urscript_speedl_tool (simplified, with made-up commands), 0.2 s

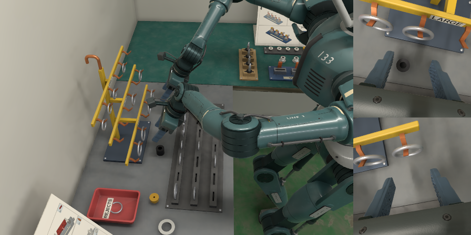R -78 864 974, -50 87 4, 11 2 99, 56. L -98 864 776, -50 87 6, 11 -1 99, 56. Base. Camera 969, -3 72 70, 100 4 0

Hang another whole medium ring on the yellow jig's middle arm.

right: speedl(in_tool([-0.196, -0.084, -0.075, -0.02, 0.01, -0.01]), a=5)
right: rq_move(133)
left: speedl(in_tool([-0.192, -0.088, -0.074, 0.00, 0.01, 0.01]), a=5)
left: rq_move(137)
set_base([0.000, 0.000, 0.00])
